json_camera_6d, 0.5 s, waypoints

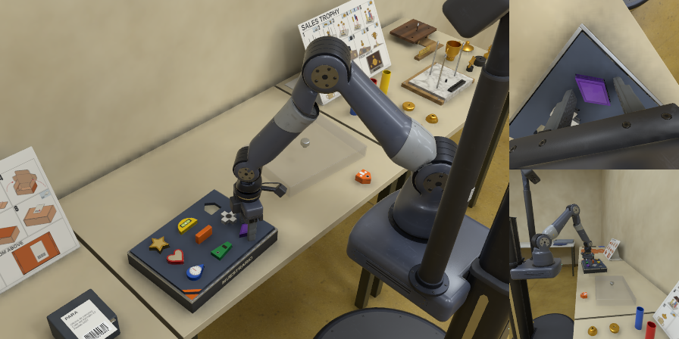R -19 156 1607, -2 76 65, 32 62 -71, 58. Base. Camera 1232, 2 -76 -65
{"arm": {"position": [-0.019, 0.156, 1.607], "rotation": [0.948, -0.191, 0.253, 0.316, 0.624, -0.714], "gripper": 0.058}, "base": [0.000, 0.000, 0.000]}

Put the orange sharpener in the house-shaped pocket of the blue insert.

{"arm": {"position": [-0.010, 0.135, 1.597], "rotation": [0.956, -0.175, 0.233, 0.291, 0.628, -0.721], "gripper": 0.058}, "base": [0.000, 0.000, 0.000]}
